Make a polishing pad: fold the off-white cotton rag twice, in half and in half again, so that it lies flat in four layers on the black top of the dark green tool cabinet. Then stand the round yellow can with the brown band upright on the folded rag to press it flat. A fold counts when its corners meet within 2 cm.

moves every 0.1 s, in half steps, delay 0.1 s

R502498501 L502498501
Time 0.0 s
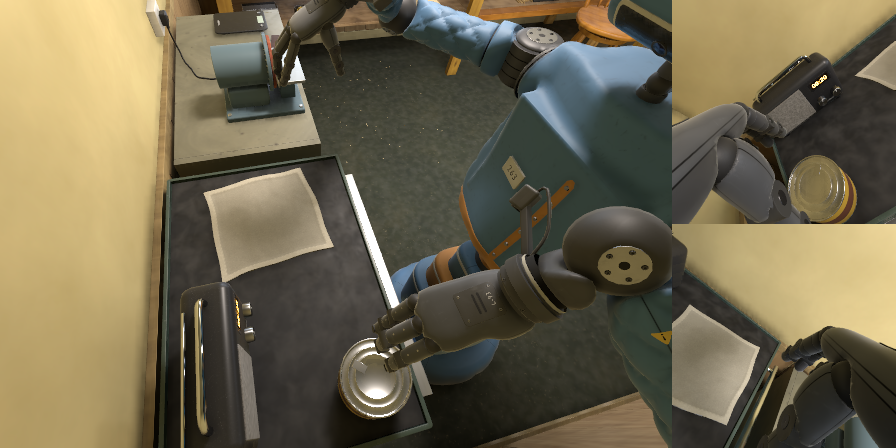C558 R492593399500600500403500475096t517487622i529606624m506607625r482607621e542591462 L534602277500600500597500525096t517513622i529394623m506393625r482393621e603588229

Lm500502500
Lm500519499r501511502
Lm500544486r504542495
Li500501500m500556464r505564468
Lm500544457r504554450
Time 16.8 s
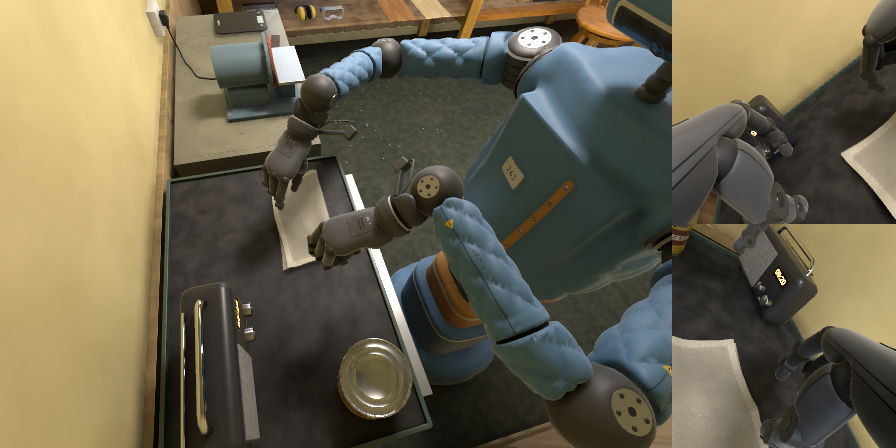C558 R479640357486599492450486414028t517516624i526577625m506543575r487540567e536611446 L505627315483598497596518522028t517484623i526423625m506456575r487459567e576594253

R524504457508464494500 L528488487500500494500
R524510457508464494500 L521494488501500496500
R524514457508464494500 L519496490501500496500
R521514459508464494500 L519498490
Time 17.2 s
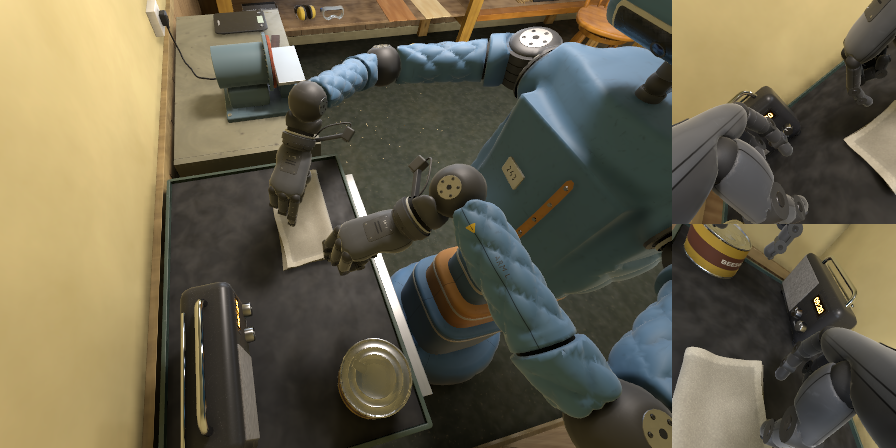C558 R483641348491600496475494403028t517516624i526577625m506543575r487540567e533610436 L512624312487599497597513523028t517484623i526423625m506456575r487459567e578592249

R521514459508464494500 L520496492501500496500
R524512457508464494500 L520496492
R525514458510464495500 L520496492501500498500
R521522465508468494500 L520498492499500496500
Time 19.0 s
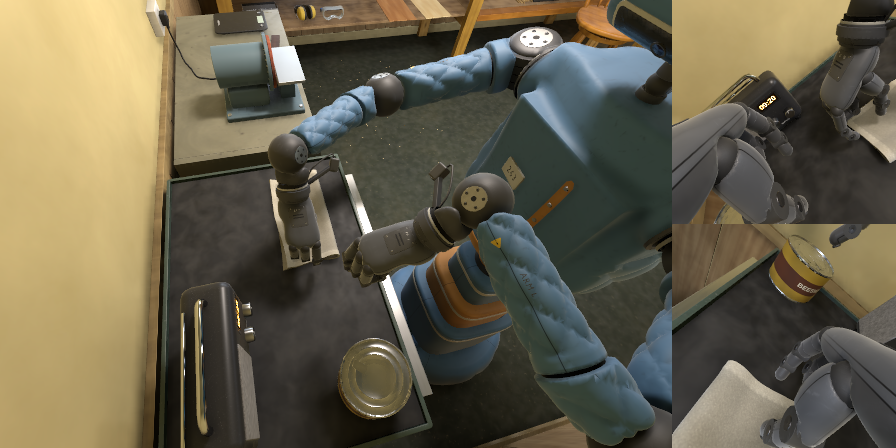C558 R491655333498600506521506402028t517516624i526577625m506543575r487540567e533612411 L520624308493600499597507523028t517484623i526423625m506456575r487459567e583592244

hold
R502500501500498500500
R501508503
R501516504500496500500
R501520504
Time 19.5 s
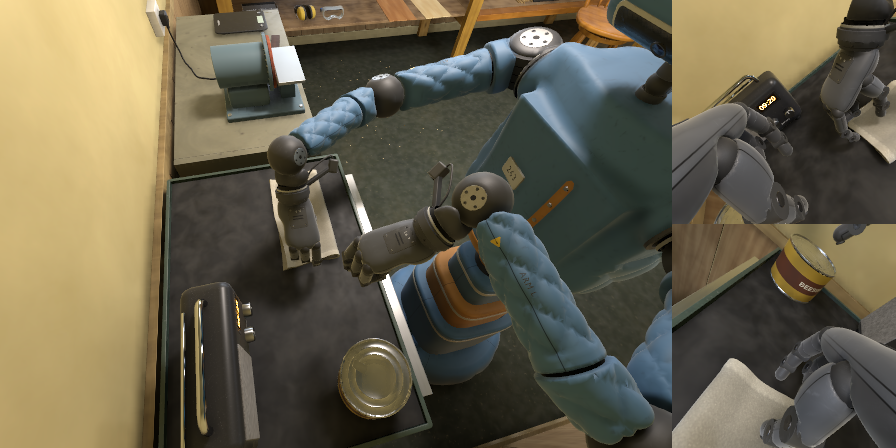C558 R491656333498600506522506403028t517516624i526577625m506543575r487540567e533612410 L520624308493600499597507523028t517484623i526423625m506456575r487459567e582592245

R503518503
R503516503
R501512503
R502508501
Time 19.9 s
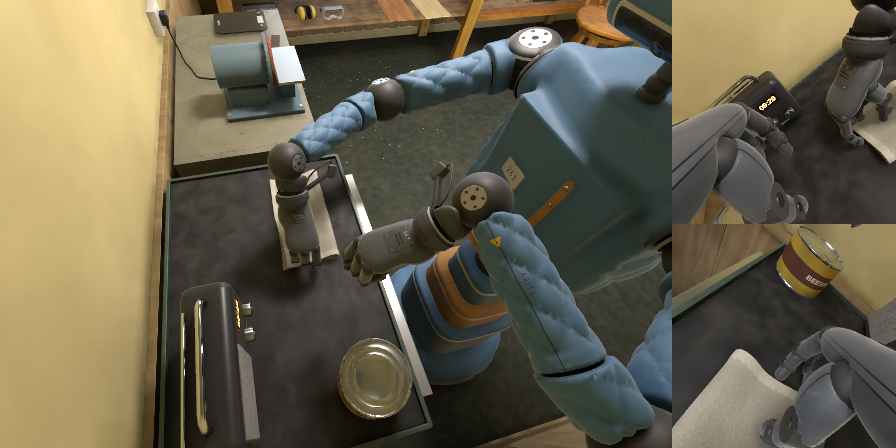C558 R491661333498600506523506403028t517516624i526577625m506543575r487540567e534614410 L520624308493600499597507523028t517484623i526423625m506456575r487459567e582592245

R504504501
hold
hold
Rt500505500i500495500
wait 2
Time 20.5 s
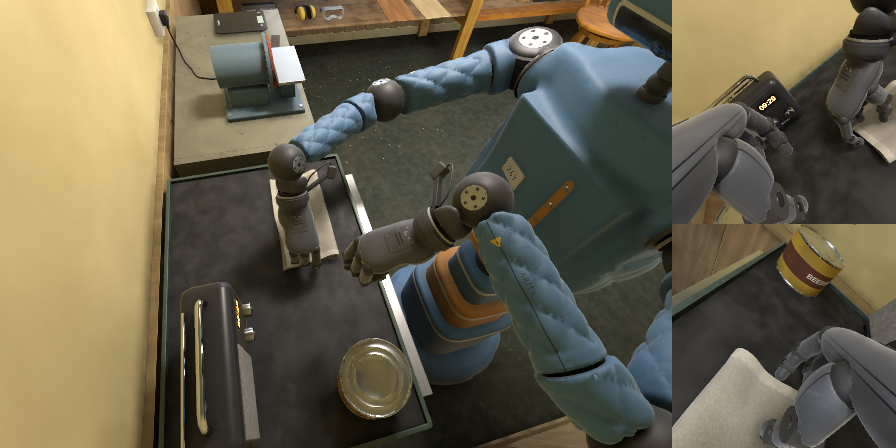C558 R491661333498600506523506403028t517516624i526576625m506543575r487540567e534615410 L520624308493600499597507523028t517484623i526423625m506456575r487459567e582592245

R503504503t500505500i499495500
Ri499495500 L502498501
Rt500505500i499495500
Rt500505500i499494500
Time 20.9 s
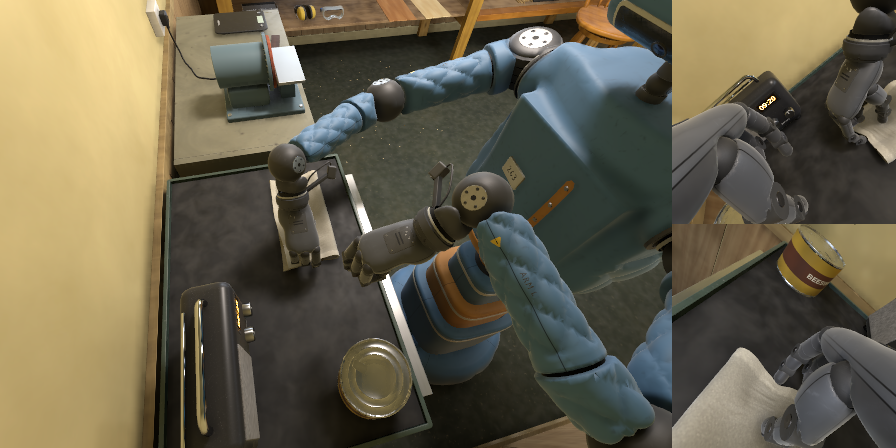C558 R491661333498600506523506403022t516518624i526571625m506543575r487540567e534615410 L520624308493600499597507523028t517484623i526423625m506456575r487459567e582592245

Rt500506500i499494500
Ri499494500
Rt500507500i499494500
Rt500507500i499494500
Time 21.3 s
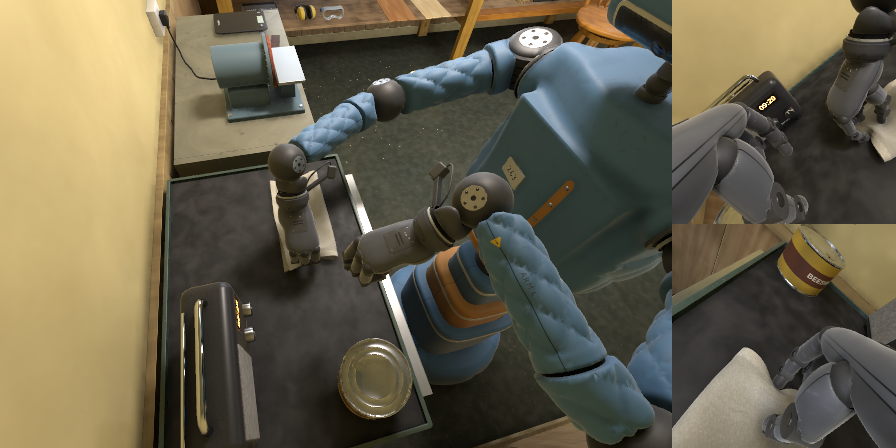C558 R491661333498600506523506403017t516521624i525564625m506543575r487540567e534614410 L520624308493600499597507523028t517484623i526423625m506456575r487459567e582592245

Rt501507500i500494500
Rt501502499i500493499
Ri500493499
Ri500494499
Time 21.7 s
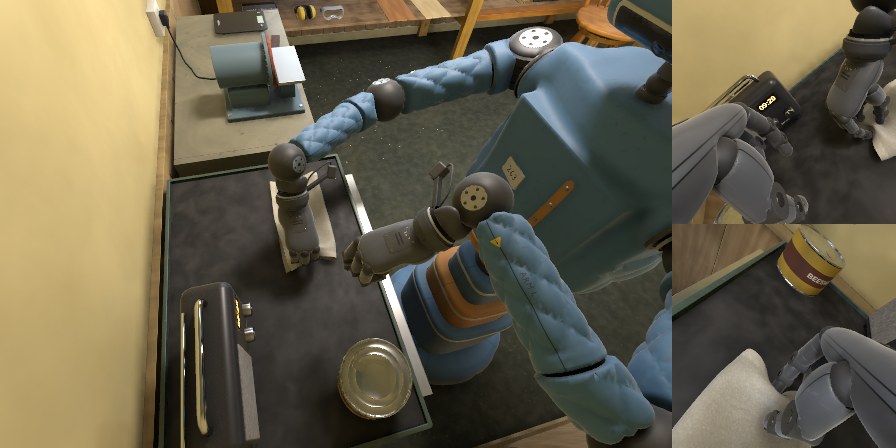C558 R491661334498600506523507403010t516524624i524557625m506543575r487540567e534614410 L520624308493600499597507523028t517484623i526423625m506456575r487459567e582592245

Ri500495500
Ri500496500
Ri500495499
Rt501504500i500498499
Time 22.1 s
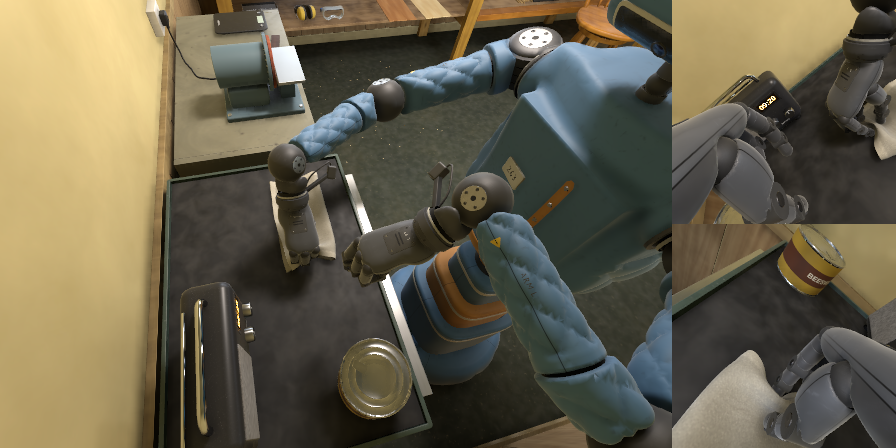C558 R491661333498600506523506403008t516523623i524552625m506543575r487540567e534614409 L520624308493600499597507523028t517484623i526423625m506456575r487459567e583592244

Rt501509499i500494498m500500499r500500499
Rt501514498i499490496m500500497r500500497
Rt502516497i499488495
Rt502515497i499488495m500500497r500500497
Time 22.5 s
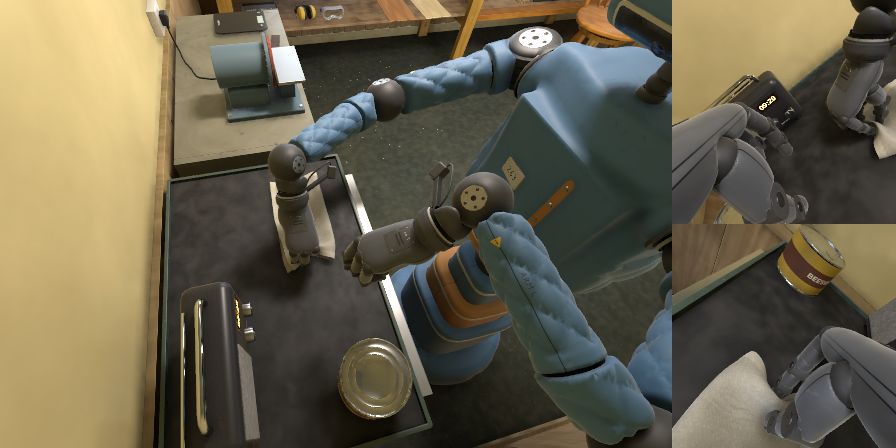C558 R491661333498600506523506403004t516525623i524548624m506543574r487540566e534614410 L520624308493600499597507523028t517484623i526423625m506456575r487459567e583592244

Rt502515497m500500497r500500497
Rm500500497
Rt502517496i499488494m500500497r500500497
Ri499487494m500500497r500500497
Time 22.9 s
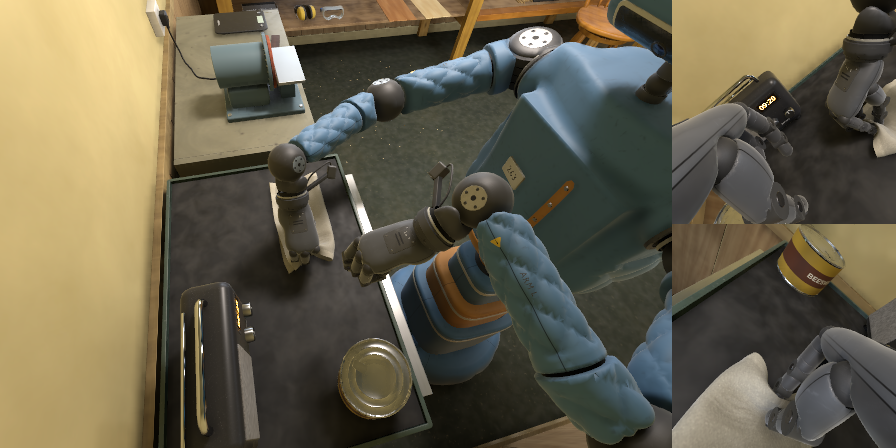C558 R491661333498600506523506403002t516527624i523546623m506544570r487541562e534614410 L520624308493600499597507523028t517484623i526423625m506456575r487459567e582592245

Rm500500497
Rm500500497r500501497
Rm500500497
R502494505t502517496
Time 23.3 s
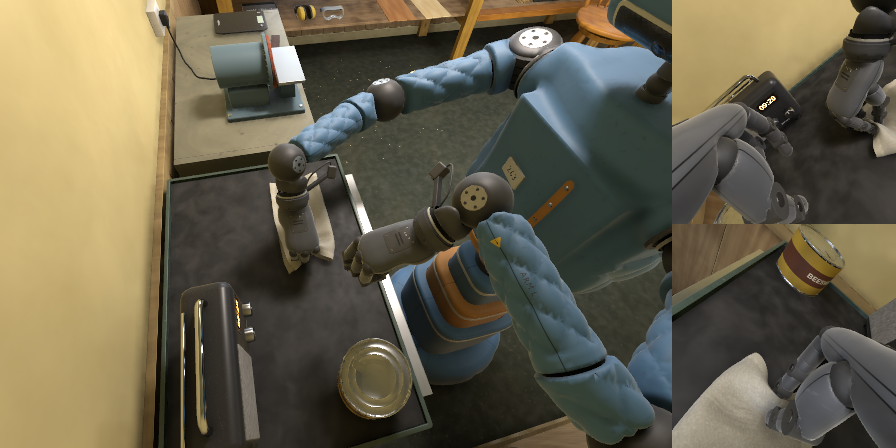C558 R491661333498600506523506403001t516527624i523546623m506544566r487541559e534614410 L520624308493600499597507523028t517484623i526423625m506456575r487459567e582592245

R501476515m500501498r500501499
R498456525498500499500
R495442532496500499500r500501499
R493440549491498497500
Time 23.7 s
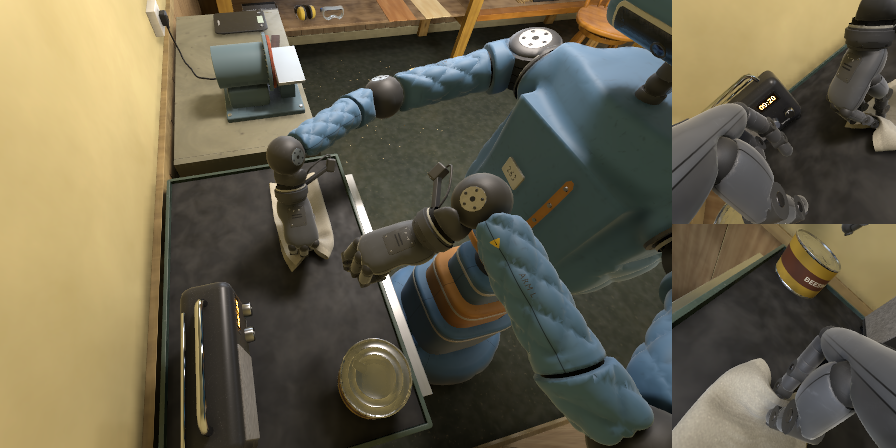C558 R490656336498600506523506403001t516528624i523546623m506544564r487542557e533613412 L520624308493600499597507523028t517484623i526423625m506456575r487459567e583592244

R489442568482500496500
R485444584475500493500
R484448594471500492500
R484470592467500491500e512512568
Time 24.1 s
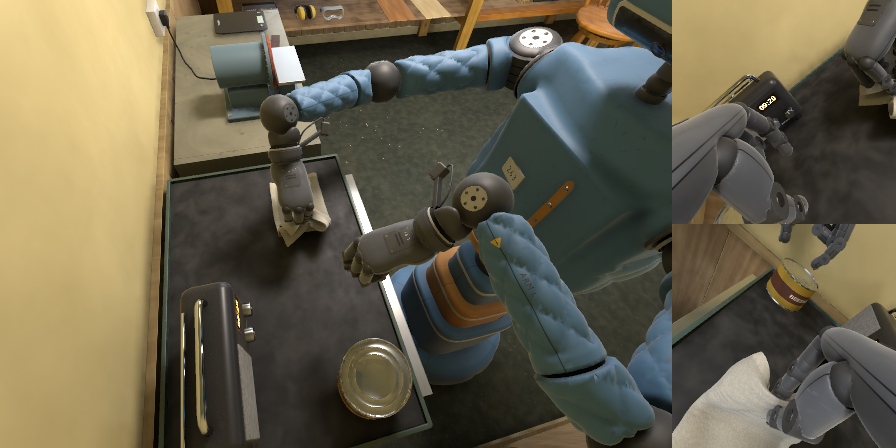C558 R487644349501600493523493403000t516529624i523546623m506545564r486543556e532612426 L520624308493600499597507523028t517484623i526423625m506456575r487459567e583592244

R485500584465500492500e516526557
R487524574467500492500e518534540
R489536568469498491500
R491538554475498493500
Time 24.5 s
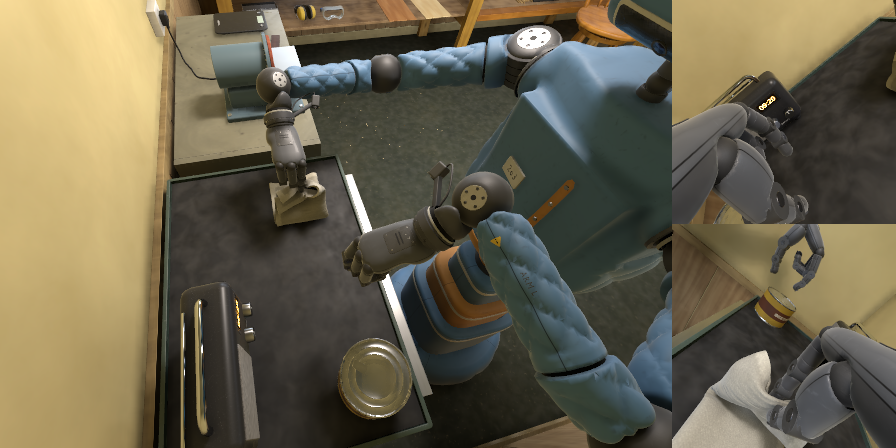C558 R484643367507595469522468408000t516529624i523546623m506545564r486543556e536618440 L520624308493600499597507523028t517484623i526423625m506456575r487459567e583592244

R495544538487500495500
R497544527496500499500
R500540519
R500526511
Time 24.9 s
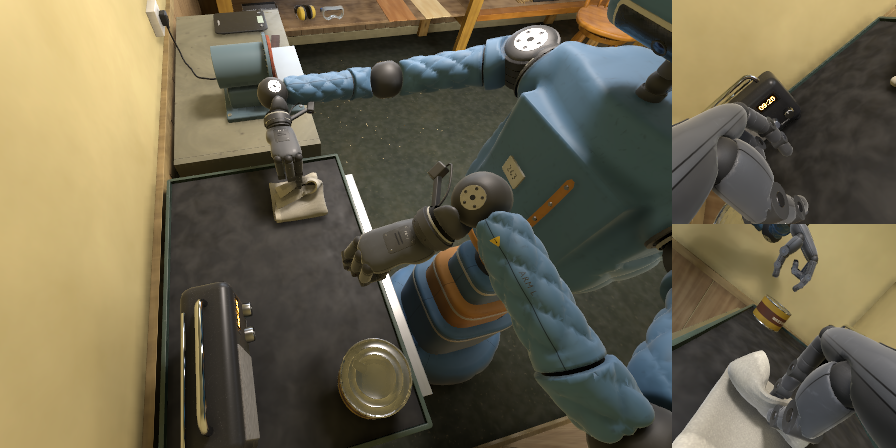C558 R482652376511590457521456413000t516529624i523546623m506545564r486543556e539623442 L520624308493600499597507523028t517484623i526423625m506456575r487459567e583592244

R501510504
hold
R504496499
hold
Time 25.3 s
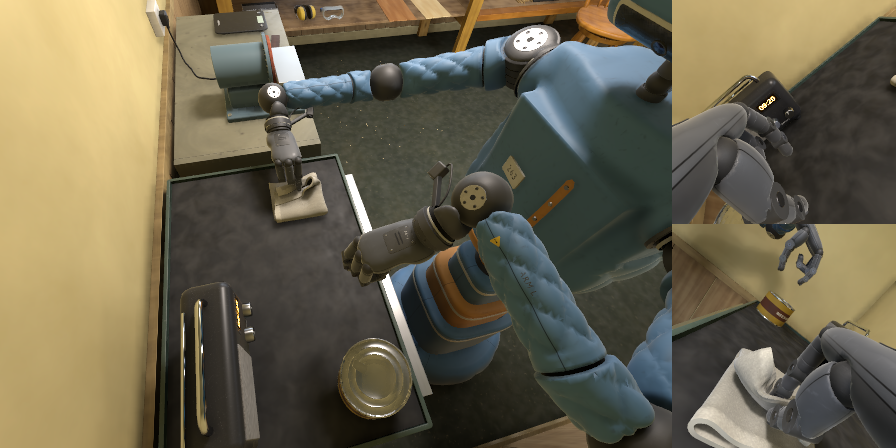C558 R481656378511590457521456413000t516529624i523546623m506545564r486543556e539624441 L520624308493600499597507523028t517484623i526423625m506456575r487459567e583592245

hold
hold
R503496499
R507484487
R509470474
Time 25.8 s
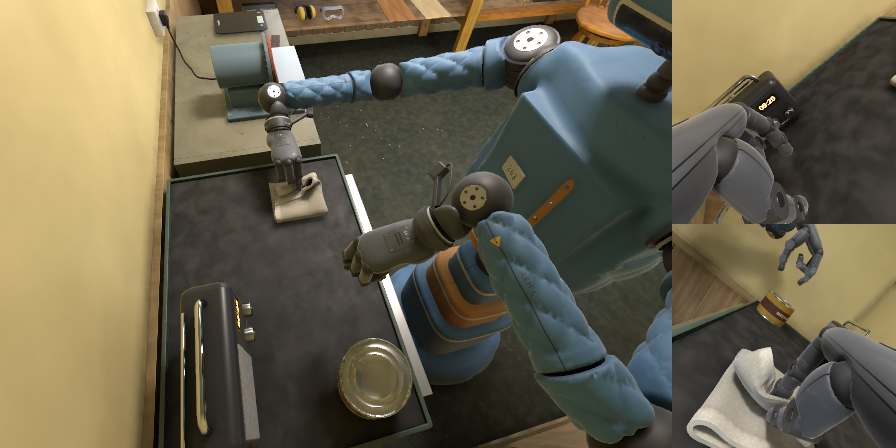C558 R481656377511590458521456413000t516529624i523546623m506545564r486543556e539624441 L520624308493600499597507523028t517484623i526423625m506456575r487459567e583592245

R511458462
R514456454502500501500
R519458441506500502500
R521464429508500503500e487482476
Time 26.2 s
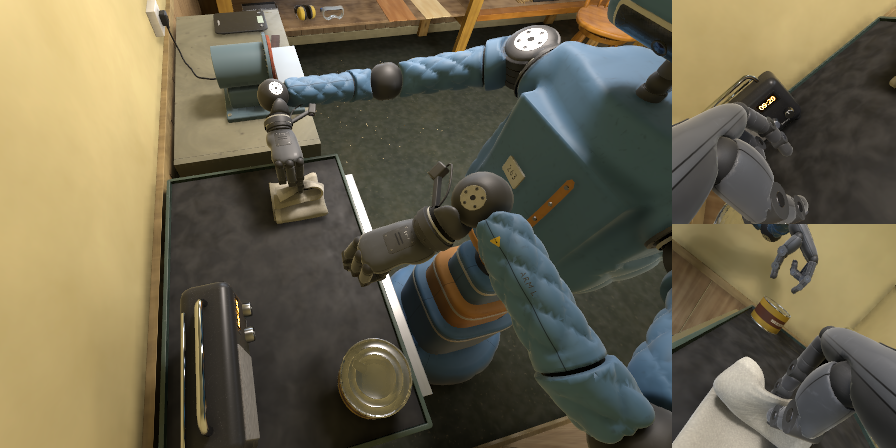C558 R483648369510591459521458412000t516529624i523546623m506545564r486543556e538623440 L520624308493600499597507523028t517484623i526423625m506456575r487459567e583592244

R521466423509500503500
R522466421512500502500
R522466419512500502500
R520470431511502504500
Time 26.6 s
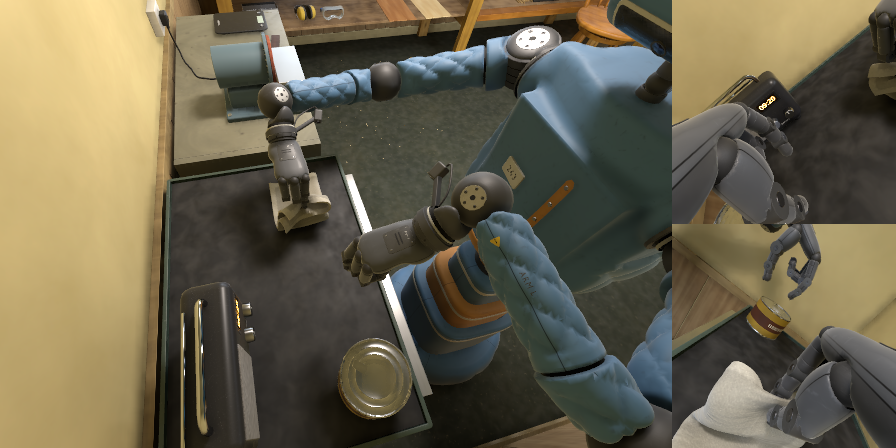C558 R487641352509594467522465409000t516529624i523546623m506545564r486543556e535619434 L520624308493600499597507523028t517484623i526423625m506456575r487459567e583592245

R506484489
R491498554
R481516591492500499500
R480530593484498497500
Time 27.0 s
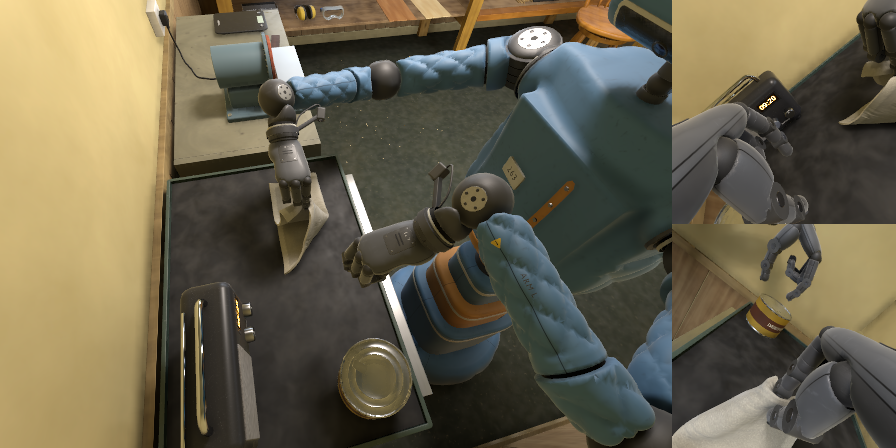C558 R487639353507595470522469408000t516529624i523546623m506545564r486543556e534616432 L520624308493600499597507523028t517484623i526423625m506456575r487459567e583592245

R483536583480498495500
R487536572482500496500
R491540554e507510515
R494544534498500499500
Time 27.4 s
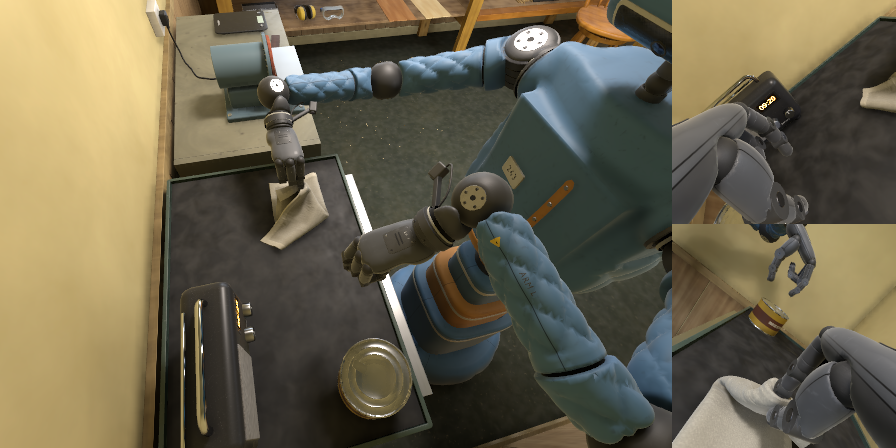C558 R483647370510590458521457412000t516529624i523546623m506545564r486543556e538622440 L520624308493600499597507523028t517484623i526423625m506456575r487459567e583592244

R497540520
R502534513
R501518509
hold
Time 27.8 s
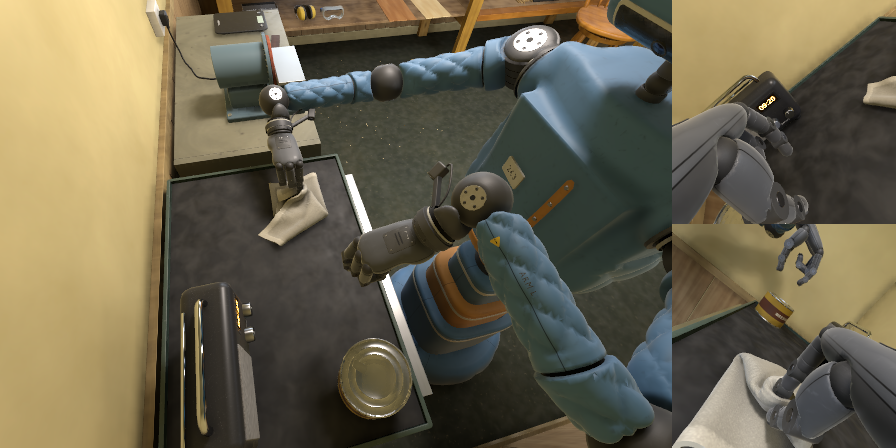C558 R482656375510590458521456412000t516529624i523546623m506545564r486543556e539624441 L520624308493600499597507523028t517484623i526423625m506456575r487459567e583592245

hold
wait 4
R503496497
hold
R504496499
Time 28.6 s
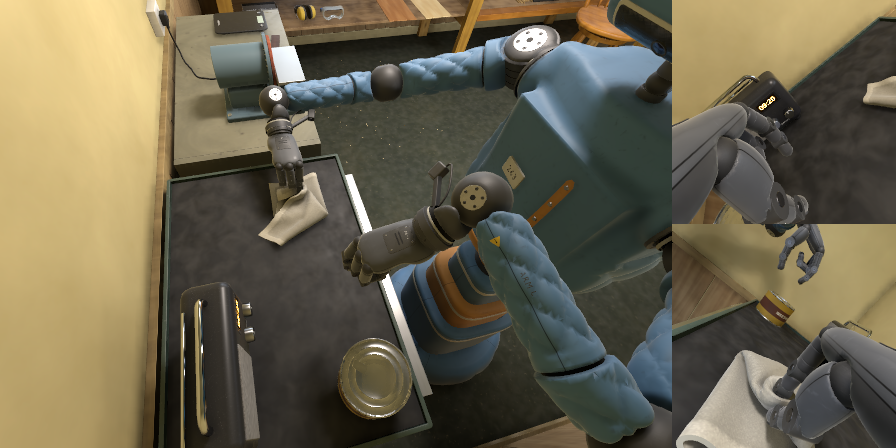C558 R482656375510590458521457412000t516529624i523546623m506545564r486543556e539624441 L520624308493600499597507523028t517484623i526423625m506456575r487459567e583592245

hold
hold
hold
R501480503
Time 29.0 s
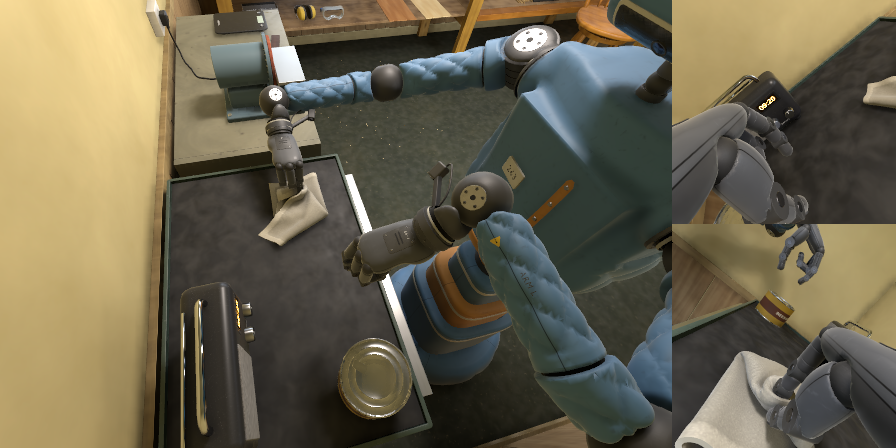C558 R482656374510590458521457412000t516529624i523546623m506545564r486543556e539624441 L520624308493600499597507523028t517484623i526423625m506456575r487459567e583592245

R502466505
R502472505
R502492505
R502514505
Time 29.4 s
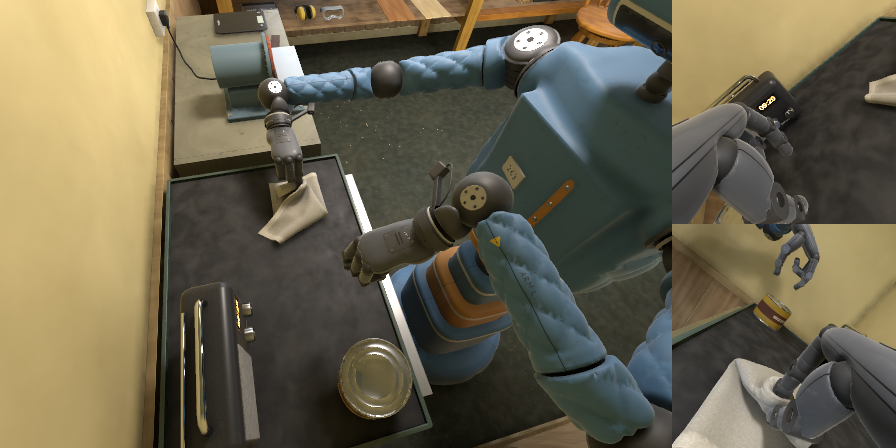C558 R482652375510590458521457412000t516529624i523546623m506545564r486543556e539623442 L520624308493600499597507523028t517484623i526423625m506456575r487459567e583592244

R503526503
R504520501
hold
hold
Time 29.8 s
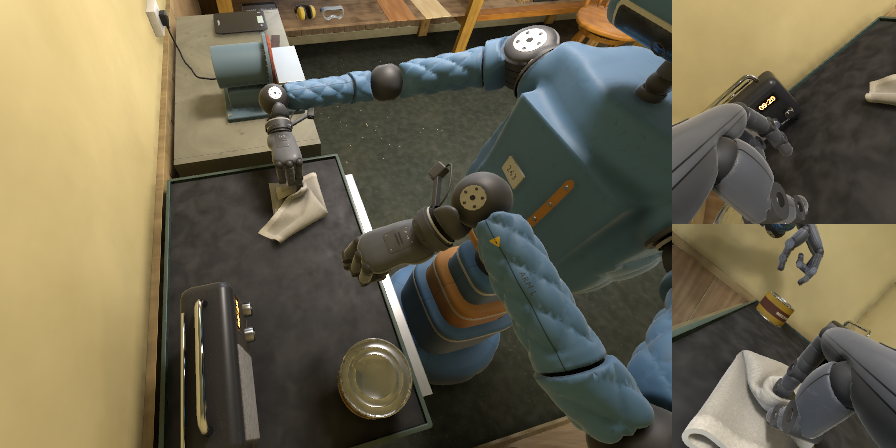C558 R482656376510590458521457412000t516529624i523546623m506545564r486543556e539624441 L520624308493600499597507523028t517484623i526423625m506456575r487459567e583592244

hold
hold
R505478491504500501500
R507460479508500503500
R509446469512500502500
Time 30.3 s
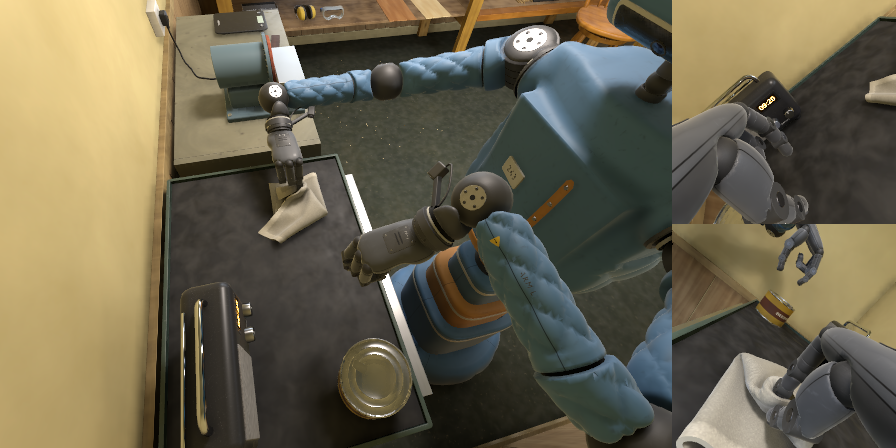C558 R482653375510591459521458412000t516529624i523546623m506545564r486543556e539624442 L520624308493600499597507523028t517484623i526423625m506456575r487459567e583592244

R512442460514500503500
R514442448516500503500
R516446438518500504500e479460469
R518458430520500505500
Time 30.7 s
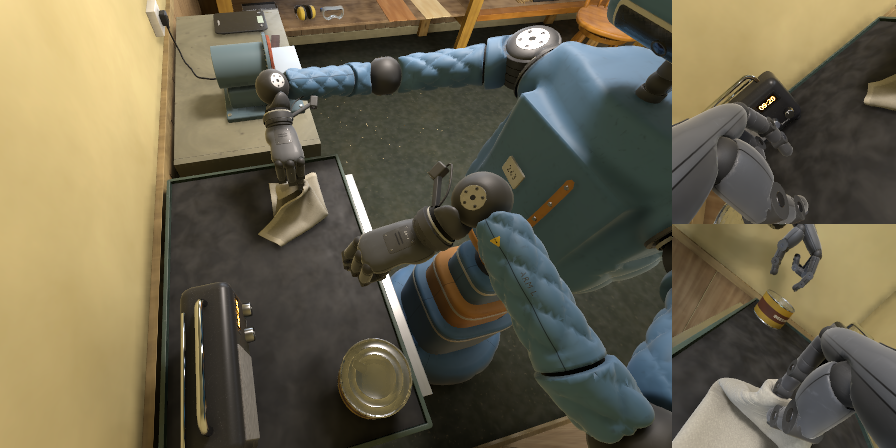C558 R484642366508595470522469408000t516529624i523546623m506545564r486543556e537618439 L520624308493600499597507523028t517484623i526423625m506456575r487459567e583592245

R520472426521500505500
R517486434517500506500
R514494450513500505500
R509500475508500503500t502516496
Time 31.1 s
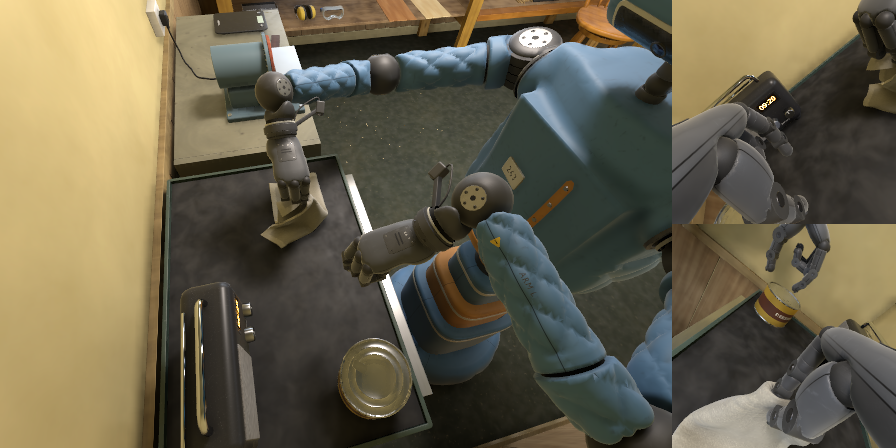C558 R487638351504599484523483404000t516529624i523546623m506545564r486543556e533611430 L520624308493600499597507523028t517484623i526423625m506456575r487459567e582592245

R505498493
hold
hold
hold
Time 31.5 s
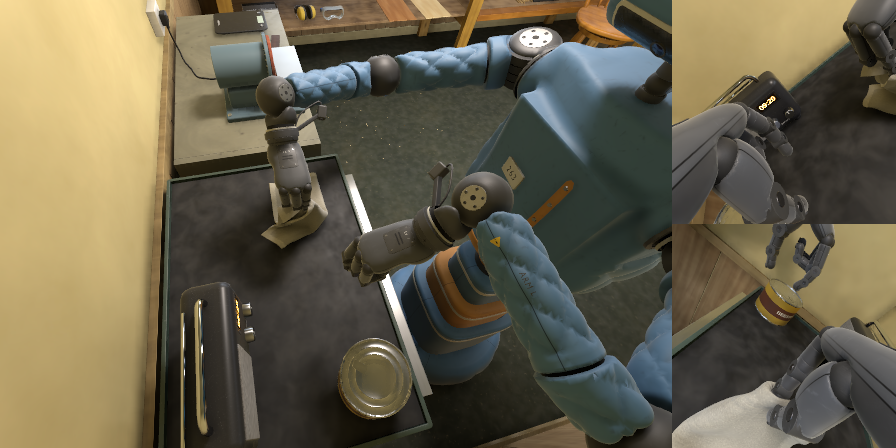C558 R487638349503599486523485404000t516529624i523546623m506545564r486543556e532611427 L520624308493600499597507523028t517484623i526423625m506456575r487459567e582592245

hold
hold
R503498503
hold
hold
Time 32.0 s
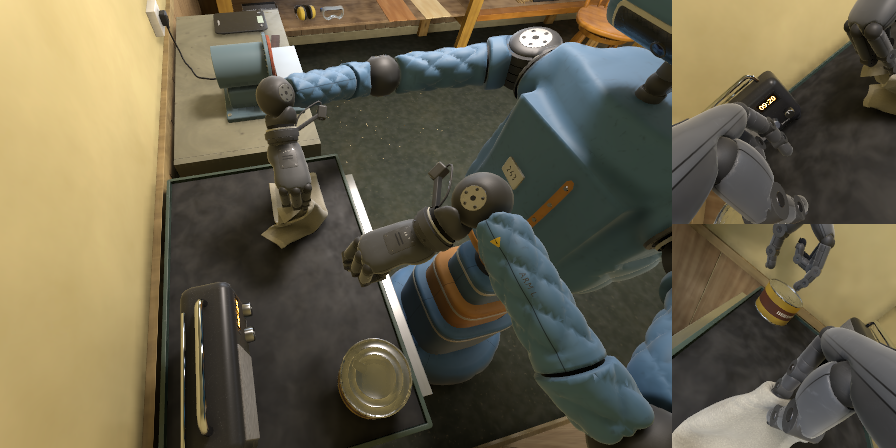C558 R487638350503599486523485404000t516529624i523546623m506545564r486543556e532611428 L520624308493600499597507523028t517484623i526423625m506456575r487459567e583592244

hold
R505506487504500501500
R508516471506500502500
R512524460508500501500
R512530455510500501500
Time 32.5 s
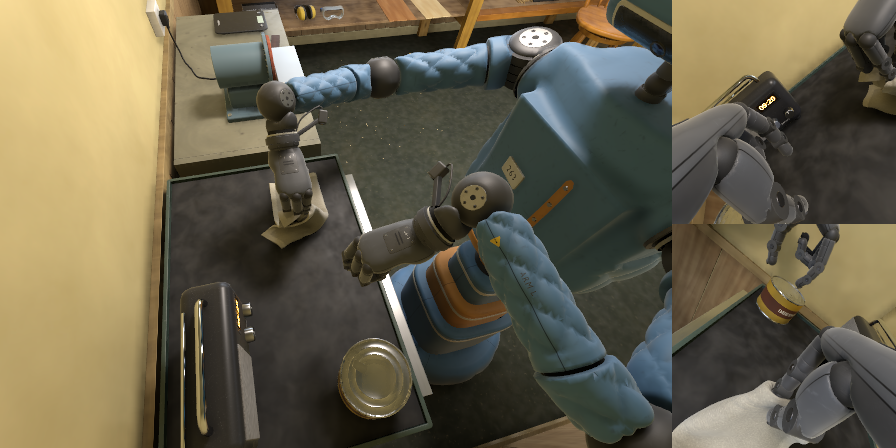C558 R488640347503599488523487404000t516529624i523546623m506545564r486543556e532611425 L520624308493600499597507523028t517484623i526423625m506456575r487459567e583592244

R511534457508500503500
R510538465508500503500
R509538474508500503500
R508536477
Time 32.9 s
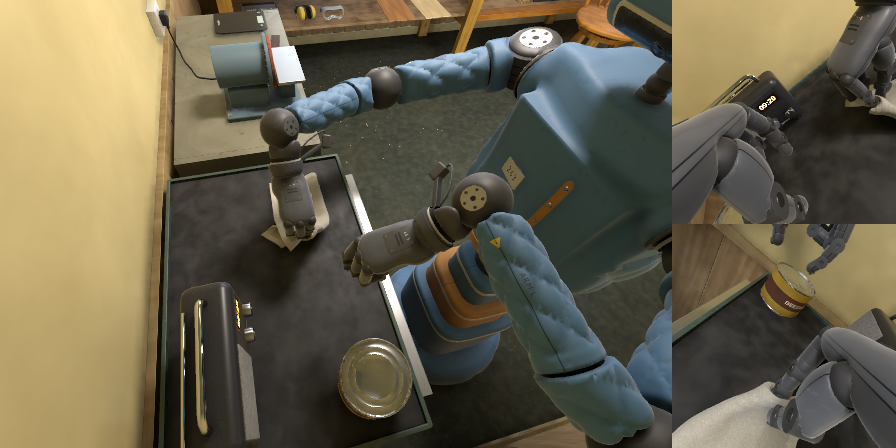C558 R489648338502600495523494403000t516529624i523546623m506545564r486543556e532612417 L520624308493600499597507523028t517484623i526423625m506456575r487459567e582592245

R508530484504500501500
R507524487
R505512493
R504504499
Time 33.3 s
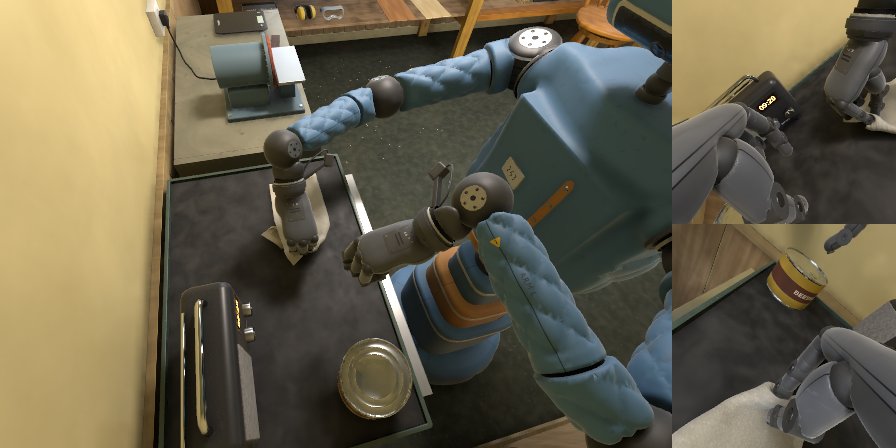C558 R490655334501600498523498403000t516529624i523546623m506545564r486543556e533614412 L520624308493600499597507523028t517484623i526423625m506456575r487459567e582592245

hold
hold
Ri499489495
Rt502509498i500498499m500500502r500499502
Rt501496500i501517503m500499507r500499505
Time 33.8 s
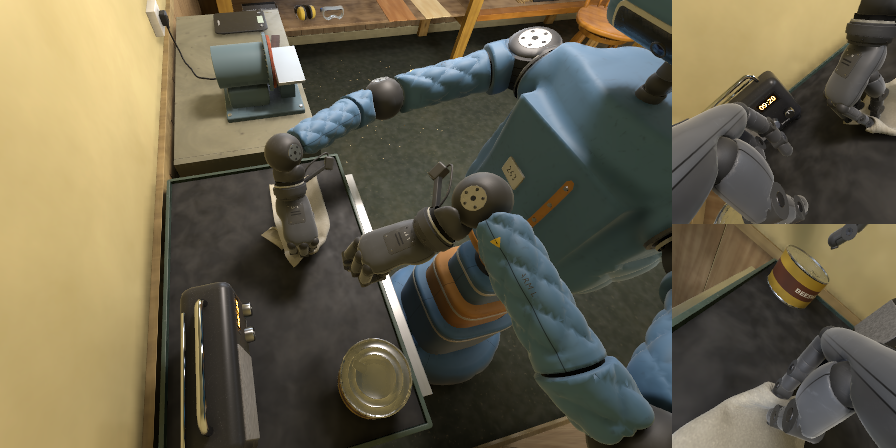C558 R491656333501600498523497403000t516529624i523546623m506545564r486543556e533615412 L520624308493600499597507523028t517484623i526423625m506456575r487459567e583592244

Rt501487500i502529502r500498509
Rt502485499i503530501m500500506r500499508
Rt501488500i502521499m500500506
Rt500495500i501509499r500500503
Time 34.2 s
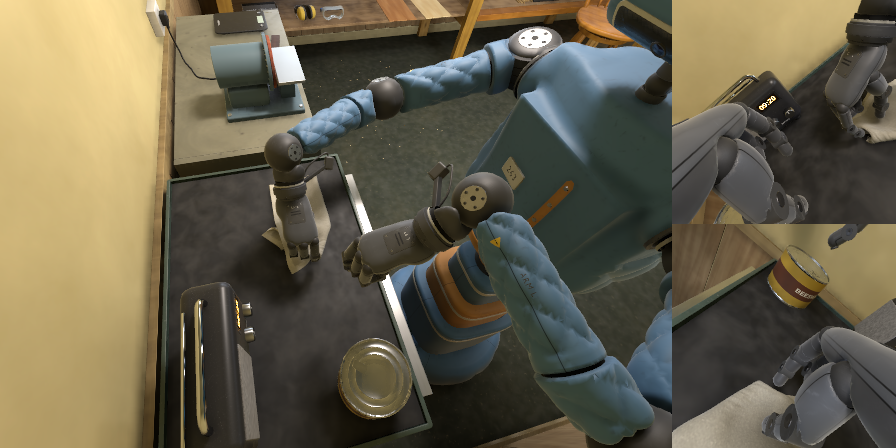C558 R491656333501600498524497403024t517518624i526573625m506544571r487541565e533615412 L520624308493600499597507523028t517484623i526423625m506456575r487459567e583592244

Ri500502500
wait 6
R502494501
R502480501
R504464499e495476496
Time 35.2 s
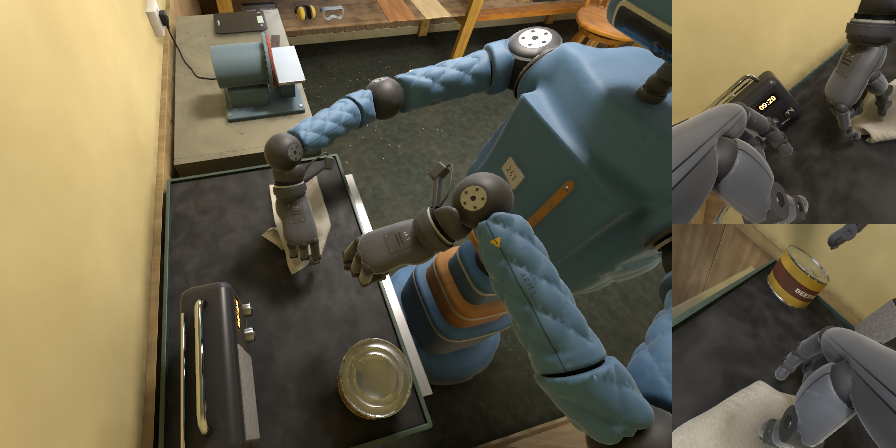C558 R490656333501600498523497403029t517515624i526577625m506543575r487541567e533615412 L520624308493600499597507523028t517484623i526423625m506456575r487459567e583592244

R504454499
R503450503
R497458520
R492466542497500501500
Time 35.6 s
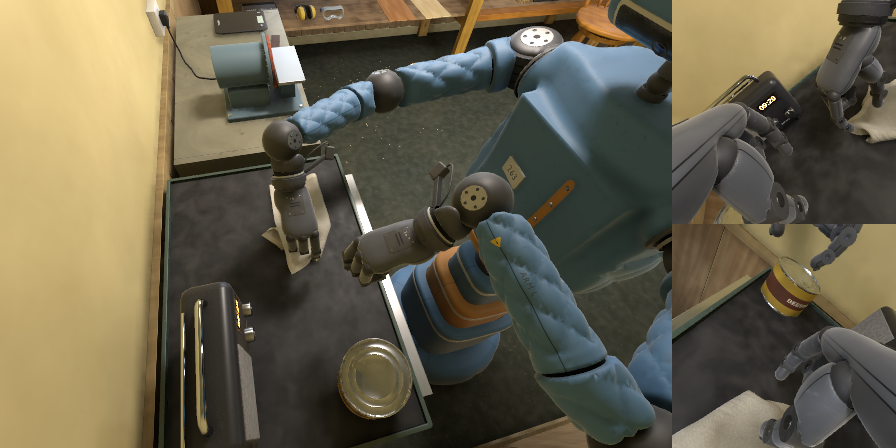C558 R491647333501600498524497403029t517515624i526577625m506543575r487541567e532610412 L520624308493600499597507523028t517484623i526423625m506456575r487459567e583592245

R487480567496500501500
R481490589494500498500
R478494598494498498500
R479494596494498498500
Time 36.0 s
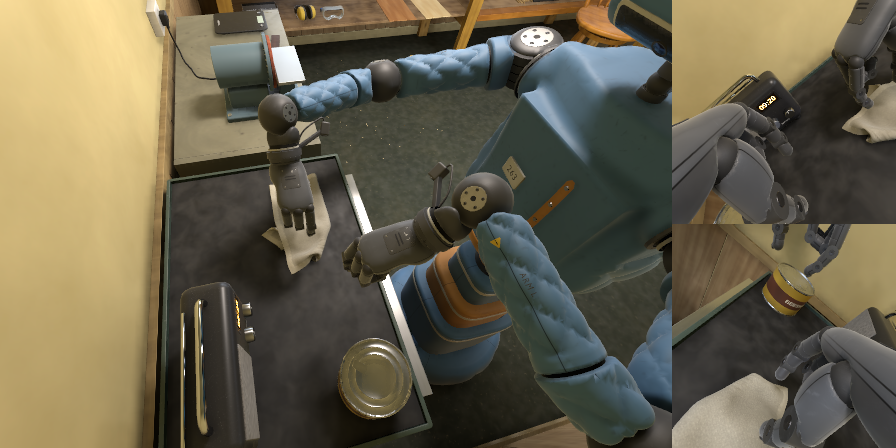C558 R487643346501600495523495403029t517515624i526577625m506544575r487541567e532610423 L520624308493600499597507523028t517484623i526423625m506456575r487459567e583592244

R479494595494500498500e505496553
R478496592496500499500
R482508581496498501500
R488524564
